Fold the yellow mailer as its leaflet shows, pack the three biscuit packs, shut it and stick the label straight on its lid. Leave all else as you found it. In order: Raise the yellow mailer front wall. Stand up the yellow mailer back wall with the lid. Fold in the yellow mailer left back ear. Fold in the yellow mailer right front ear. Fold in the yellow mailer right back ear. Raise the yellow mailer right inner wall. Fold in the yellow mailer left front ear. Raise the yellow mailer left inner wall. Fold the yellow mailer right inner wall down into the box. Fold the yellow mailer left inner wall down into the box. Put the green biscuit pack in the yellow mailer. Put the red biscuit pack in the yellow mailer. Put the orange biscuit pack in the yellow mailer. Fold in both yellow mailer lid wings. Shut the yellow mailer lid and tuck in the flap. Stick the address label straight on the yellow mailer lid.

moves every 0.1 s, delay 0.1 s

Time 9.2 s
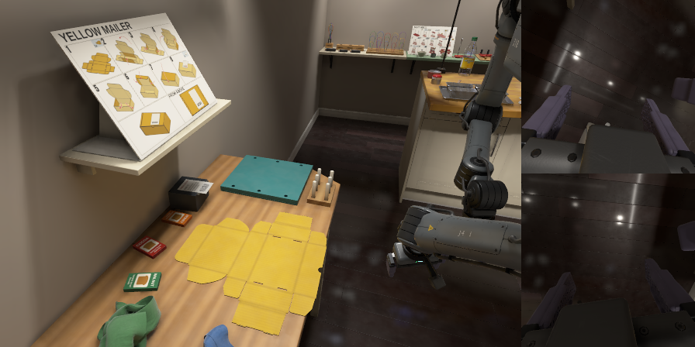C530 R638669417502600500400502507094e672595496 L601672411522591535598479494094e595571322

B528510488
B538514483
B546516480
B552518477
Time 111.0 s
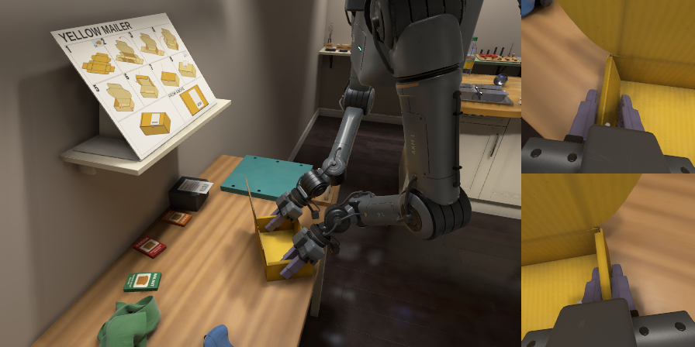C530 R506682469432573490484498599013e586591532 L515680418432571479484513598030e579591373

hold
hold
L500501503498499500500
L500501503498499500500
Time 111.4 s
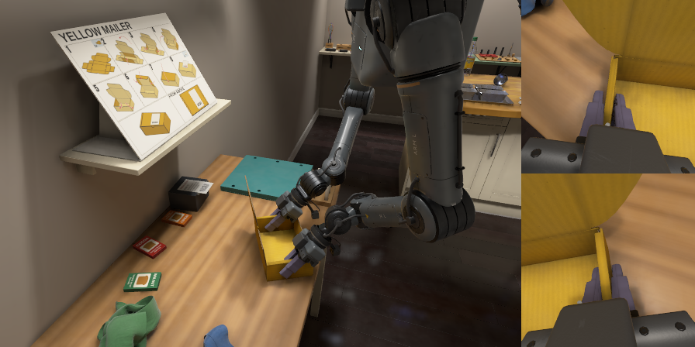C530 R506682469432573490484499599013e586591532 L515680417432571481484511598015e580591371

L500501502501499501500
L500501501504499502500
L500501501506499502500
L500501501506499501500
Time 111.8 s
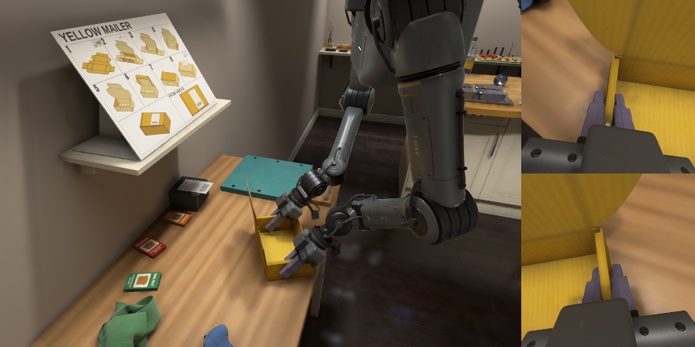C530 R506682469432573490483498599013e586591532 L515680417431571485484505599013e580590369

hold
L500501500501500500500
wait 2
L500503500501500500506
L500506500
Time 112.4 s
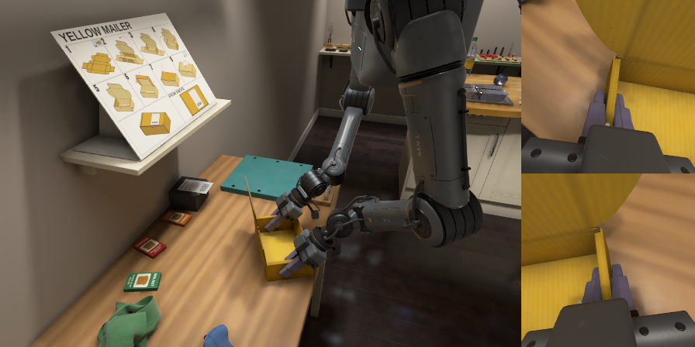C530 R506682469432573490483498599013e586591532 L515680418431571488483500599012e580590367

L500509500
L500512500500500500500
L500514499
L500514500500500500506
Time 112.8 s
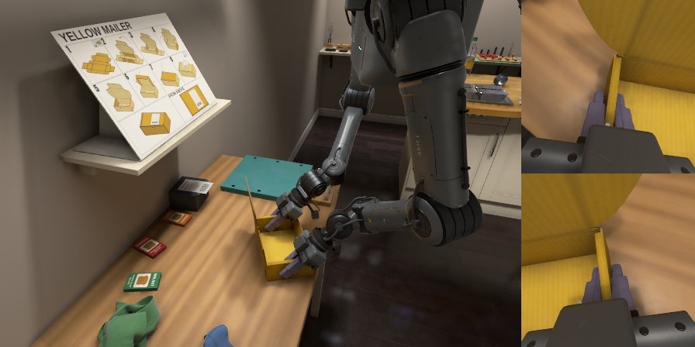C530 R506682469432573490483498599013e586591532 L515681418431572488483500599013e580590367

L500513499
hold
L499510499
hold
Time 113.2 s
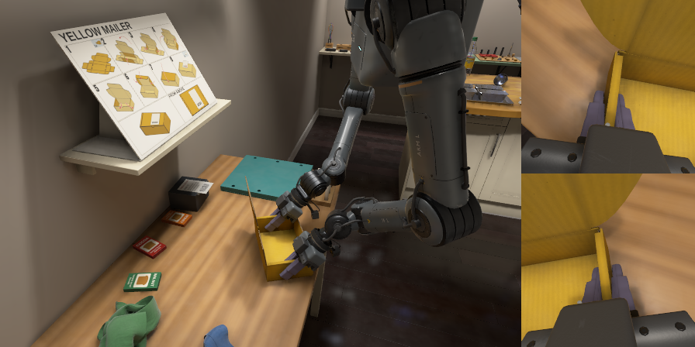C530 R506682469432573490483498599013e586591532 L515682418433573488482500598014e580590367

hold
hold
hold
R501500500500500500500 L501500500500500500500
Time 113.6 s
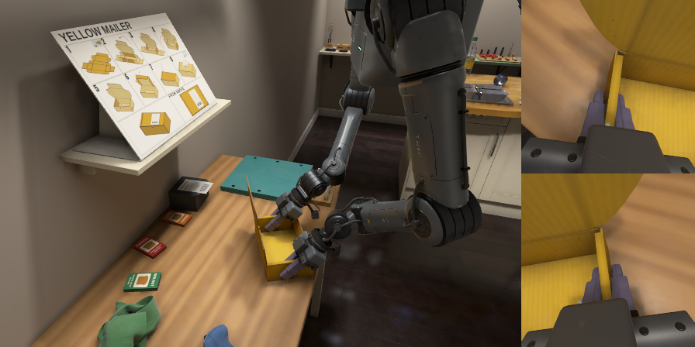C530 R506682469432573490483498599013e586591532 L515682418433573488482500598014e580590367

hold
hold
L499500500
hold
R500500500 L500500500500500500500
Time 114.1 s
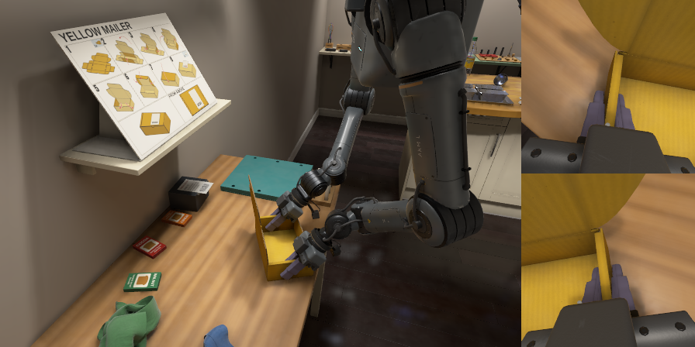C530 R506682469432573490484499599013e586591532 L515682418433574489483500598014e580590367

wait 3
R500500500500500500521 L500500500500500500521
hold
hold
R500501500
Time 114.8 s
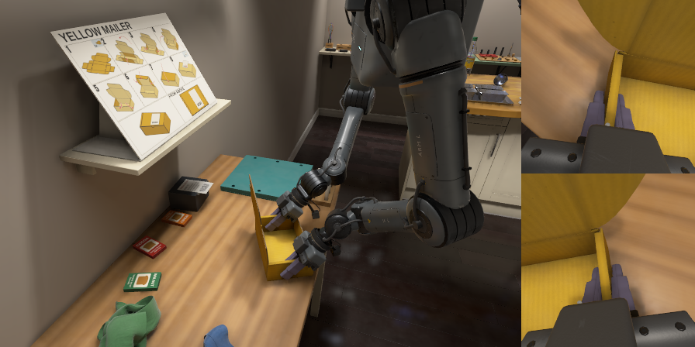C530 R506682469432573490484499599021e586591532 L515682418433574489483499599019e580589366

hold
hold
R501498500500500501500 L501498500499500503500
R504491500501500503500 L503489500499500505500
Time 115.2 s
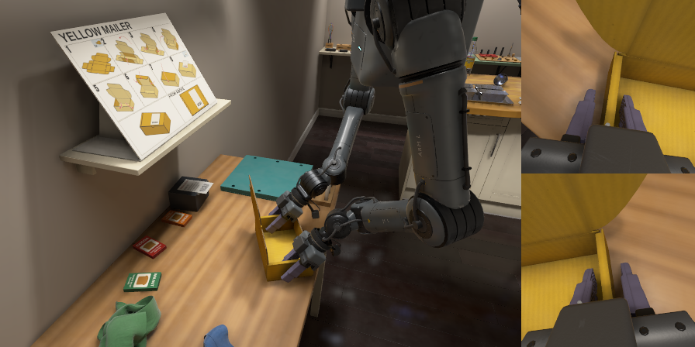C530 R506682469432573490484499599034e586591532 L515682418434574489483499599034e580589366

R510484501501500503504 L509482501500500503503
R519479502 L519478502500500501500
R526476505500500500506 L526476505500500501506
R530476505 L530475506e528490499
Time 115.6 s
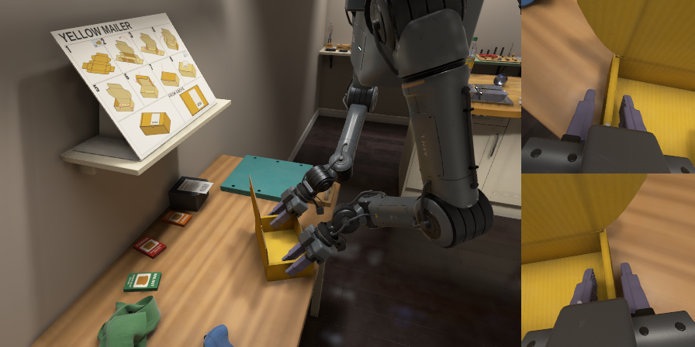C530 R512674470430571490483498599036e593588537 L521673418431571489483499599041e586587364

R526472508 L523475497500503499500e533484489
R518464516500499500500 L507473477499511495500e515476455
R510457522500499498500 L492473458499516493500
R506455524500498497500 L482480448500515494500
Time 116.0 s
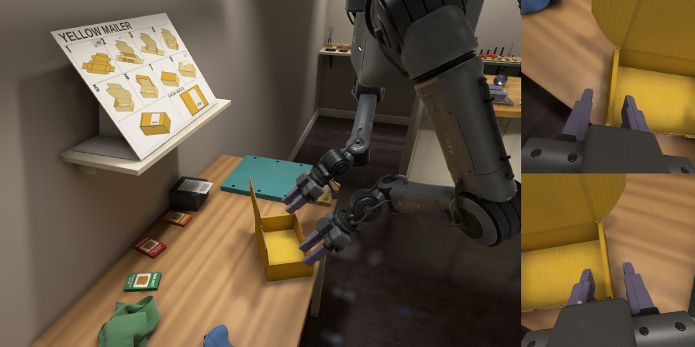C530 R523659476431572490482498598040e600581549 L528661413433575496494500600040e592577347

R506462522501498497500e501479533 L476489447500511494500
R503480513501499498500e498489518 L469495450499508494500
L460499454499506495500
L453503461500505495500
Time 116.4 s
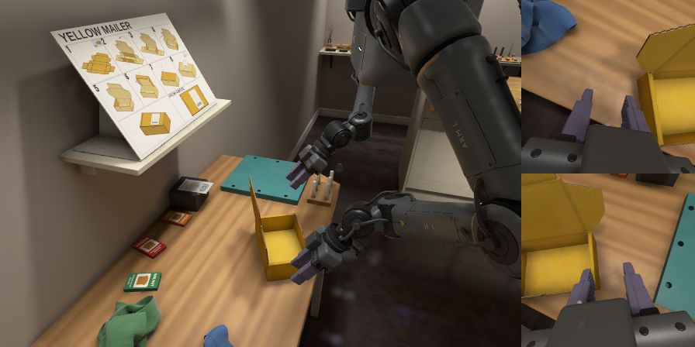C530 R524646483435575488480498598040e600576558 L516657390441580505510501600040e575561321

L447506472500503494500
L443508483499500494500
L442510495500499494500
L441512505500498494500
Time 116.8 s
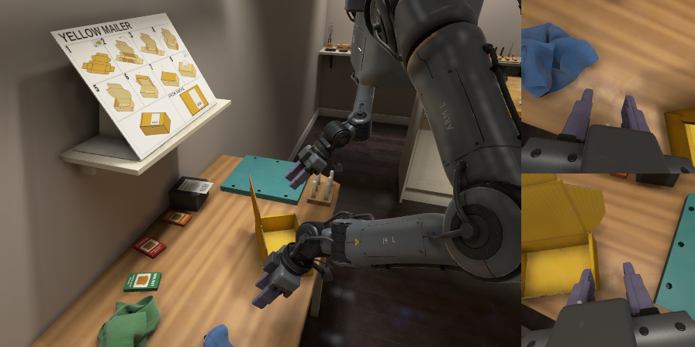C530 R524646483434575489480498598040e600576558 L492659379447585506513501599040e560559318

L442511513500496494500e471531526
L445510521500495494500
R500500500 L448508528500493494500
L456505538501490494500
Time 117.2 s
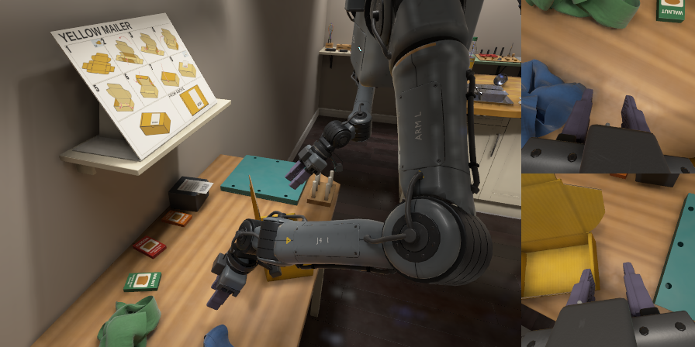C530 R524646483434575489480498598040e600576558 L469664384453588503507500600040e551570327

L468500537501490495500
L485499520
L497500504
hold
